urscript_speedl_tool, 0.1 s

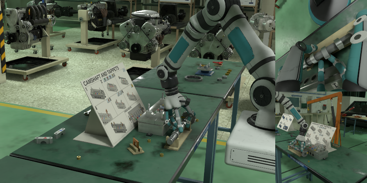R 208 625 1581, 29 95 -11, -89 31 35, 43, tips 0 -30 146, 113 -37 129, 17 24 147, -18 24 147, -113 -37 129. Base. Camera 674, 1 29 96, 100 -3 0

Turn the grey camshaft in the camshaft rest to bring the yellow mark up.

speedl(in_tool([0.000, 0.000, 0.000, 0.00, 0.00, 0.00]), a=5)
rq_move(189)
set_thumb([0.000, 0.007, 0.012])
set_index([0.000, 0.000, 0.000])
set_middle([-0.009, -0.020, 0.000])
set_ring([0.009, -0.010, -0.001])
set_little([0.000, 0.000, 0.000])
set_base([0.000, 0.000, 0.00])
